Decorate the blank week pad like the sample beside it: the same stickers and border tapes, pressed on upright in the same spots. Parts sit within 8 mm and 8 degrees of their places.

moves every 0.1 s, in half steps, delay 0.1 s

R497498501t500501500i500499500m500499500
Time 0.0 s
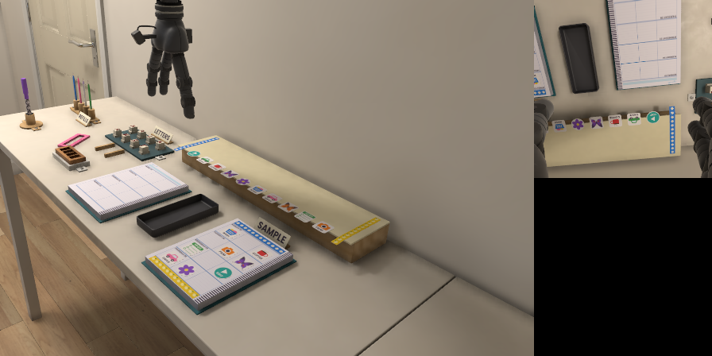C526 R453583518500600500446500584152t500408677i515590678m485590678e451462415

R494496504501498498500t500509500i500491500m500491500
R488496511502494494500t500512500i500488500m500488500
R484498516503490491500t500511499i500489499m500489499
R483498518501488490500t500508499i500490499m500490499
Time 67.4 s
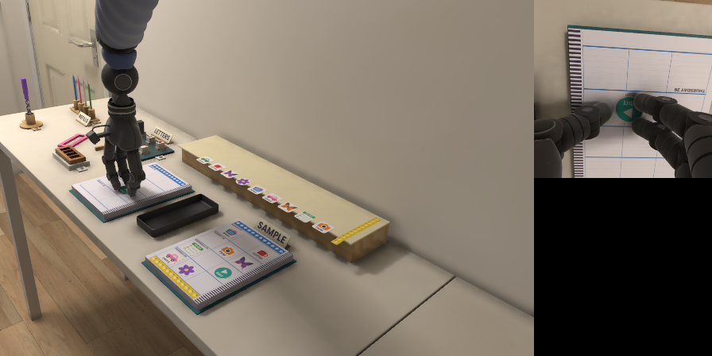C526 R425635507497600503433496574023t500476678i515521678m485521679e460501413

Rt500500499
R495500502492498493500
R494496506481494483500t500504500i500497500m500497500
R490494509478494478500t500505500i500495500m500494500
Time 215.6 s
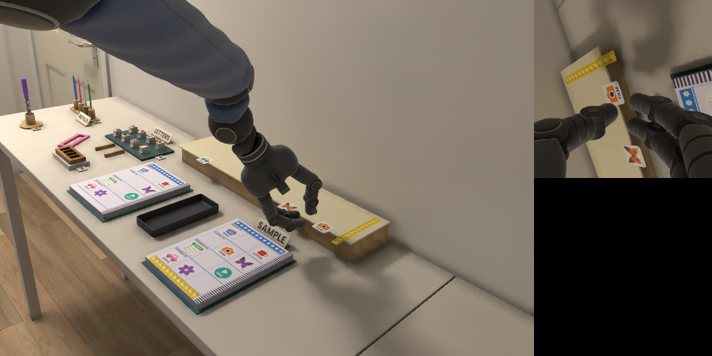C526 R527622458556579525423561480011t500483677i515516679m485516678e458499343

R511528504505500485500
R503512503e500528494
R497502503503500497500
R495496502
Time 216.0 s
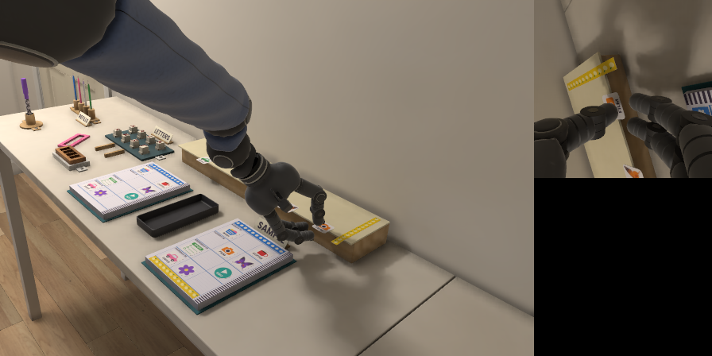C526 R531627458563573527429568482011t500483677i515516679m485516678e458505342

hold
hold
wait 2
R497496503
hold
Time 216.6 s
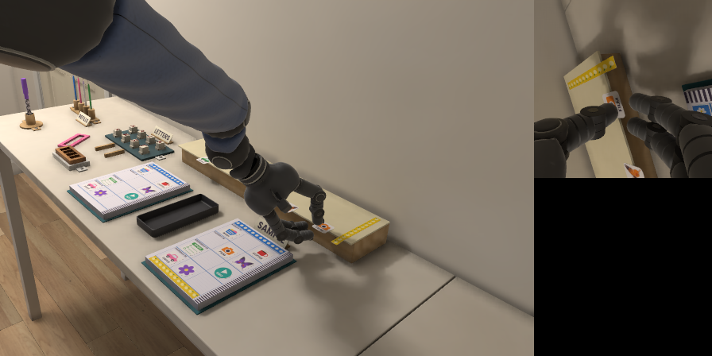C526 R531627459563573527429568483011t500483677i515516679m485516678e458506341

hold
hold
R501498498
R505498498
R507498498
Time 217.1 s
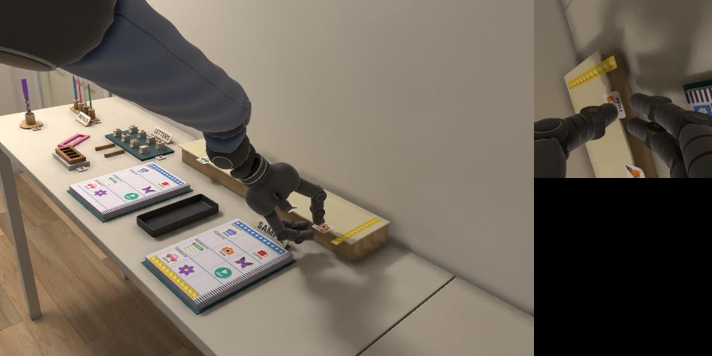C526 R531628459563573527429568483011t500483677i515516679m485516678e458506341

R504496501
R501492503
R500490500
R500490500
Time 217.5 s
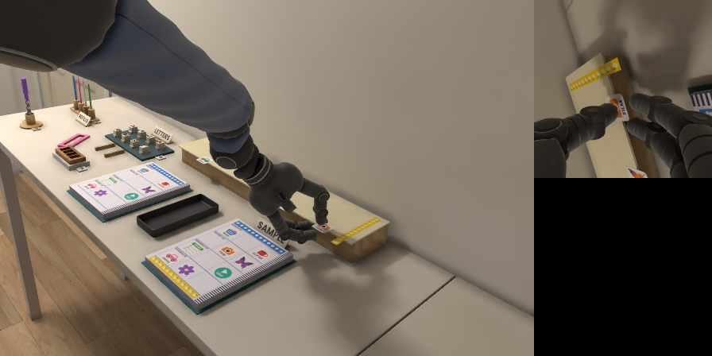C526 R533627459563573527429568483011t500483677i515516679m485516678e458506342

R502490501
R502490501
R500488500
R500486500
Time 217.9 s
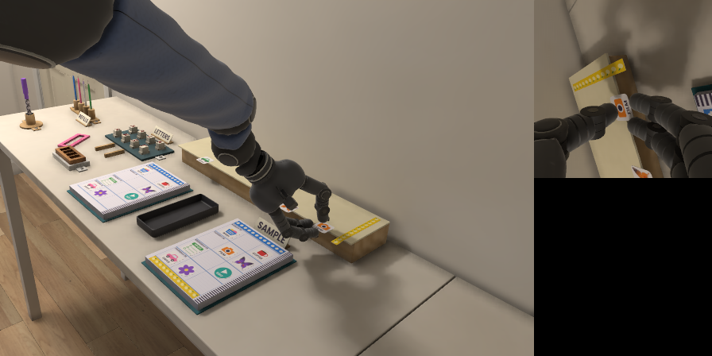C526 R533626459563573527429568483011t500483677i515516679m485516678e458506341

R500480500
R497468501
R496458501
R491450501e498476495
